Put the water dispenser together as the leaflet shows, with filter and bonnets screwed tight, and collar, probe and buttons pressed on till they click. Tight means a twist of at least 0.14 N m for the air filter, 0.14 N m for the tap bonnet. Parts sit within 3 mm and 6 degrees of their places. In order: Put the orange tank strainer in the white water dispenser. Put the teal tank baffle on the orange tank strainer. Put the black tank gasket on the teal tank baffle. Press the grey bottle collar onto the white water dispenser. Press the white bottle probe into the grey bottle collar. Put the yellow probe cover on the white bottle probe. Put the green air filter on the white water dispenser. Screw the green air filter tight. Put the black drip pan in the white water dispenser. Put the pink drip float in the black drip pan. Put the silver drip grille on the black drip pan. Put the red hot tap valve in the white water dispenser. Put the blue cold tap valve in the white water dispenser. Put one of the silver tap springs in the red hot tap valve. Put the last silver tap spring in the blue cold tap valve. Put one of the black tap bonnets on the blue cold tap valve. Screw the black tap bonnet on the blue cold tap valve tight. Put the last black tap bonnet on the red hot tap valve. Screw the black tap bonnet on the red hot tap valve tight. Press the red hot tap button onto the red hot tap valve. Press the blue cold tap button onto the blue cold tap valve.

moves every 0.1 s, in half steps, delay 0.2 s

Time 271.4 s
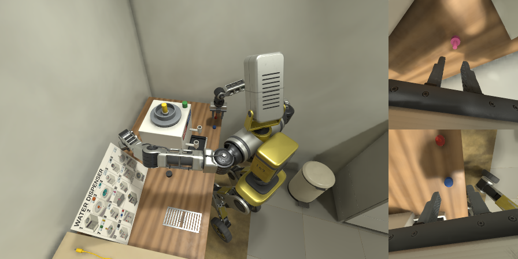C549 R537744481501600500599499488050e606674496 L395753422484594529412500452031e451674358

hold
hold
L500512502
L502526502
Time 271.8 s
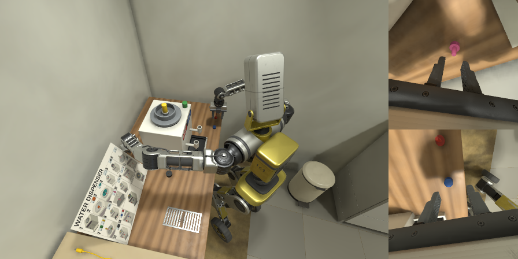C549 R537744481501600500599499488050e606675496 L396755421482594530414500449031e451676356

L502532502
L500528500
L500524500
L500518500
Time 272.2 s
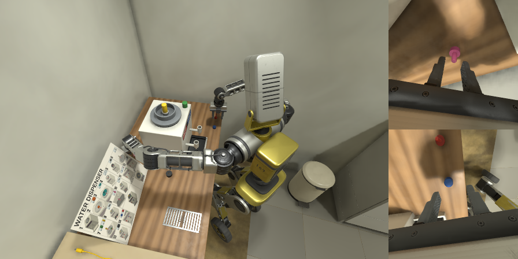C549 R537744481501600500599499488050e606675496 L396761421482594530414500449031e451678358

L500510500
hold
hold
L500500500500502500469
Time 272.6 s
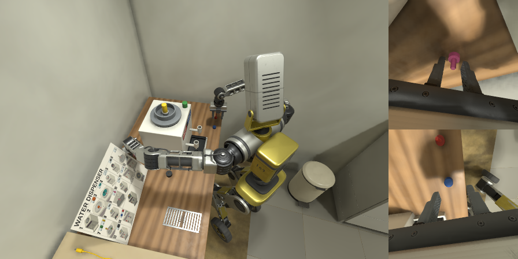C549 R537744481501600500599499488050e606675496 L396764421482594530414500449031e451681359

hold
L500500500
hold
hold
